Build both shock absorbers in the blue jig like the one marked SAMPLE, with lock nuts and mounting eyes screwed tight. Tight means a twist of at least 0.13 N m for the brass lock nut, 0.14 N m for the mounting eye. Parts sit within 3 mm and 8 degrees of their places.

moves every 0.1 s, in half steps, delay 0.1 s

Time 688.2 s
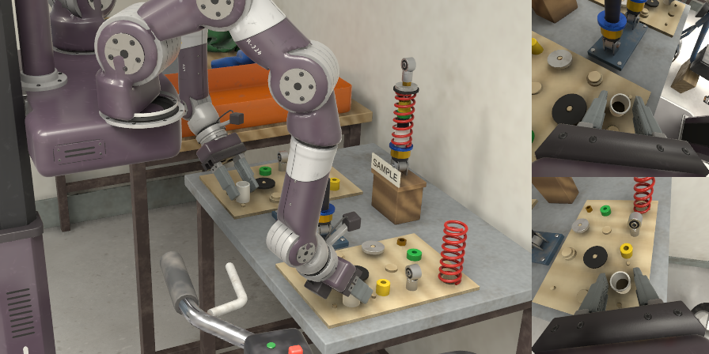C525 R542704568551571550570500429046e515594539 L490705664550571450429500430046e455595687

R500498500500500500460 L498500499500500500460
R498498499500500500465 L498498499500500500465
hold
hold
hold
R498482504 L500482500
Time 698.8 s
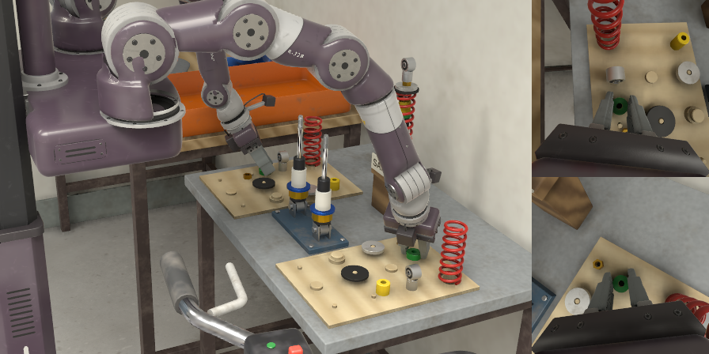C525 R577704607522586545590499457028e528594573 L502706701549587508515500401027e459587682

R453428496499488502500 L515432443500526500500
R441416495499484502500 L516422430500534500500
R434410496501480503500 L517416424500538500500
R431410502501480503500 L518414422498538499500
R430412508499480502500 L520416423497538501500
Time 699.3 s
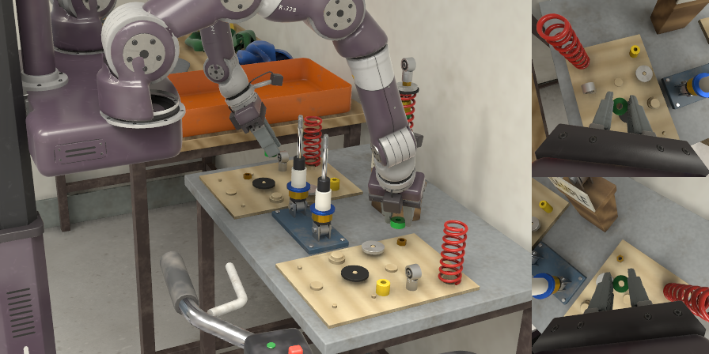C525 R563684607516586548595499469028e523569572 L506686686550587496489501401027e461567675

R428414513499480502500 L518416422497540501500
R427416520501480503500 L518416422497540501500
R425418525501480503500 L516416422497538501500
R425422530501480503500 L515416423497538501500
R426424532499480502500 L514416425498538499500
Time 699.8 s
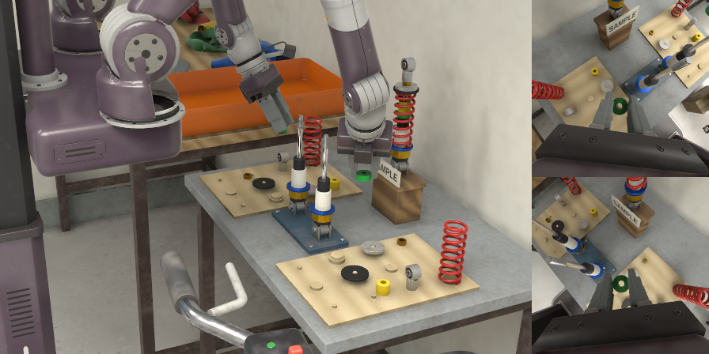C525 R545661612508587549599499486028e511547575 L511664666545587479456500410027e463547665

R431428530499480502500e459430517 L514422430498536499500e500464480
R444442523501484503500 L510438445499528502500
R459460517501490503500 L507456461499520502500
R479480508 L503478479
R492492503
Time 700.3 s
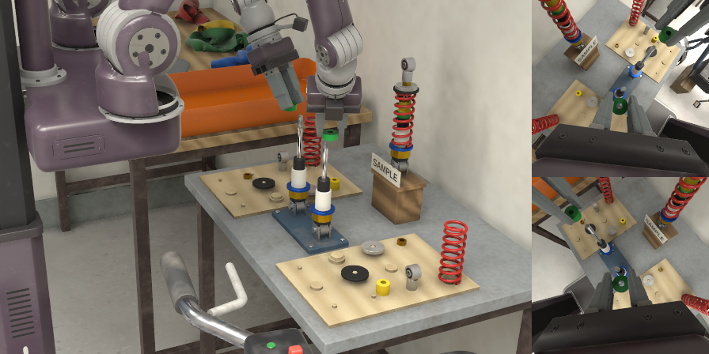C525 R531647618501587550600500499028e503535577 L515648652538587468435500424027e462536658

L498498499
hold
hold
hold
hold
R498500514 L509500489
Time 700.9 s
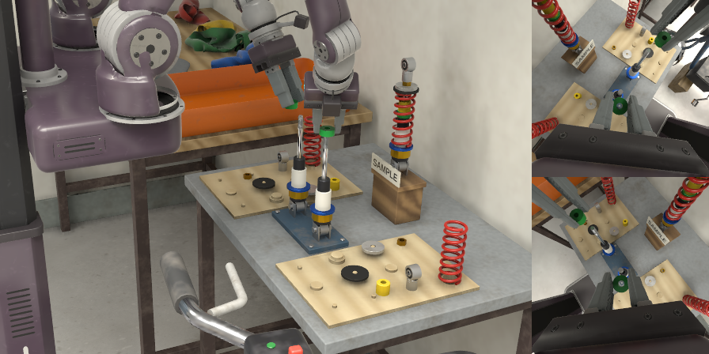C525 R531647619501587550600500499028e503535577 L515648652538587467435500424027e462536658

R498500528 L521502479501502498500
R499502530 L523502478
R498502523 L519502482
R499504513 L509504489
R498508504 L502508496
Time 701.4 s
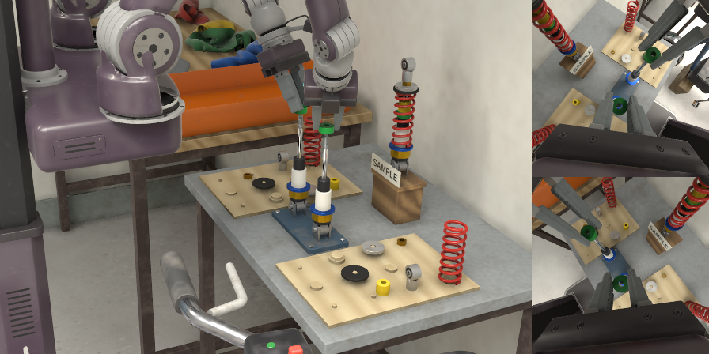C525 R531648625500587550600500499028e503536581 L520649648538587467435500424027e465538656

R497512501 L498510499
R498514499 L497514501
R498526499 L498526499
R498540499501500498500 L498540499e524530509
R498558499 L500558500
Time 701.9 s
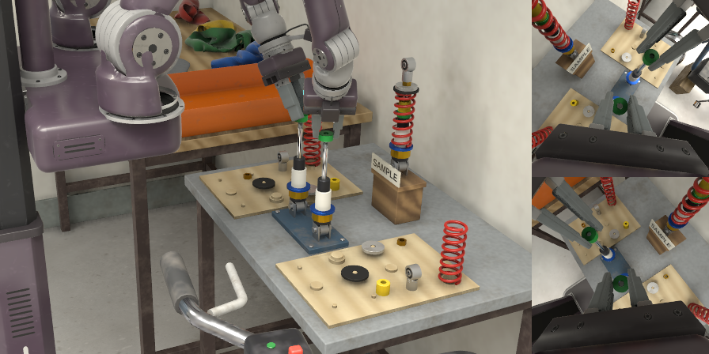C525 R531654625500587550600500499028e505542583 L520656648538587467434500424027e468543657

R499570497 L500570500
R499572497 L500572500
R499564497 L500564500
R498544499 L500544500
R498524499 L500522500
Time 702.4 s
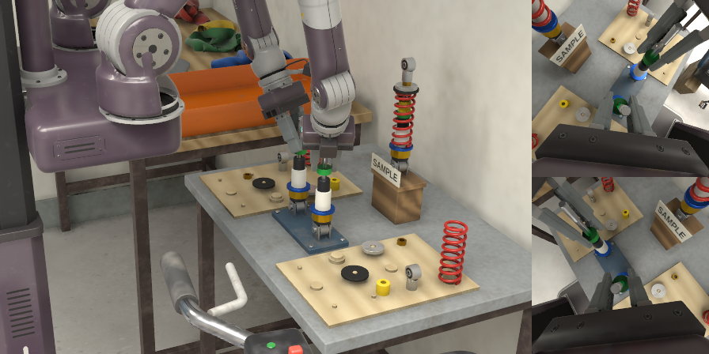C525 R531672625501587550600500499028e510557585 L520673648538587467434500424027e473558659

hold
L500500500
hold
hold
R498500499500500500514 L500500500500500500515
hold
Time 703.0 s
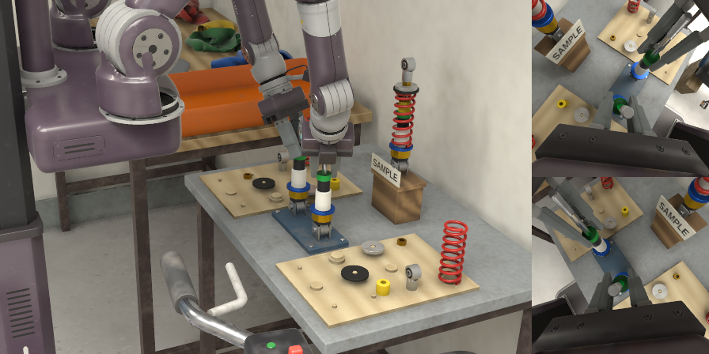C525 R531673625501587550600500499033e510558585 L520674648538587467434500424027e474559659

hold
hold
hold
hold
hold
